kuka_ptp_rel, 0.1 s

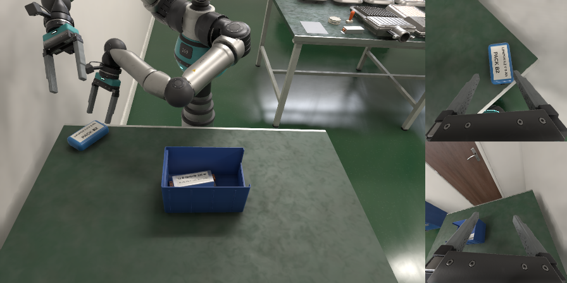R joints 137 7 -147 74 -150 -32 143, 563 93 328, 41 75 -52, 60 -65 -46, 80. L joints 75 10 -79 102 -134 104 91, 450 -41 85, 50 8 -86, 15 -99 0, 79. Torso joints 144. Camera 793 753 737, -56 -46 -69, -68 73 7

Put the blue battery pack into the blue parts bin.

R: PTP_REL {A1 -0.03, A2 0.04, A3 -0.01, A4 -0.04, A5 -0.01, A6 -0.05, A7 -0.01}
L: PTP_REL {A1 0.00, A2 -0.19, A3 -0.01, A4 -0.26, A5 -0.04, A6 -0.04, A7 -0.06}
